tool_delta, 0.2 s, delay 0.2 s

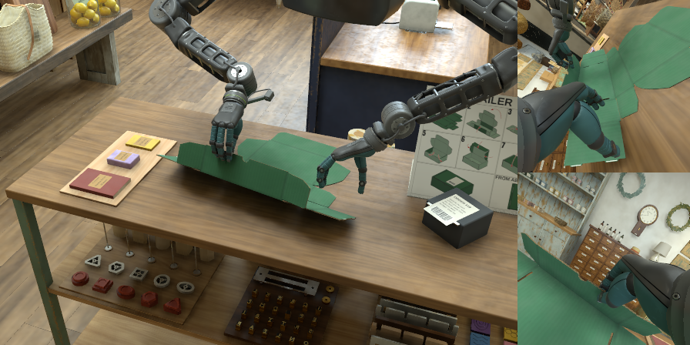R -71 792 1226, -7 89 -44, -31 -44 -84, 0, tips 15 41 124, 21 54 126, 4 53 125, -12 50 120. L 222 856 1189, -11 96 -26, 96 3 -27, 83, tips 15 2 125, 21 -96 125, 4 -96 125, -12 -96 122. Base. Camera 1776, 1 57 82, 100 -1 0

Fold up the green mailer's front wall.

R488513543526506505500t503533483i498476489m500496498r500498499 L463539506493515473499t500500500i500500500m500500500r500500500 B500500500
